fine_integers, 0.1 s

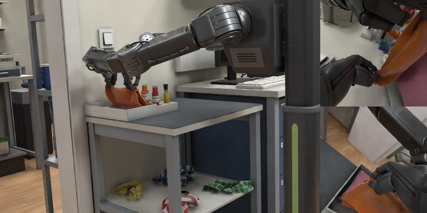R 560 148 915, 0 -4 -100, 5 100 -4, 0, tips 15 38 102, 19 51 105, 5 47 104, -8 36 47, -18 35 42. L 715 150 922, 48 -21 -85, -10 95 -29, 0, tips 17 -38 102, 21 -52 107, 5 -45 104, -9 -36 47, -18 -35 43. Base. Camera -671 1260 1095, 69 -71 -15, -72 -69 -5
55983,14799,91506,-767,-31382,621,0,1458,3753,10156,1948,5080,10506,466,4658,10357,-834,3627,4700,-1818,3499,4249,71548,14964,92162,-2393,26200,-3604,0,1671,-3848,10231,2095,-5234,10652,468,-4502,10399,-890,-3633,4729,-1838,-3516,4322,0,0,0

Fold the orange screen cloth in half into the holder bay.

56022,16029,90673,-1022,-31404,724,0,1958,7062,7749,1627,2808,9398,430,2961,9313,-843,3647,4693,-1774,3463,4277,71573,16247,91235,-2319,26305,-3274,0,1982,-7336,7638,1536,-2591,9384,368,-2705,9193,-859,-3614,4704,-1786,-3431,4377,-2,0,0
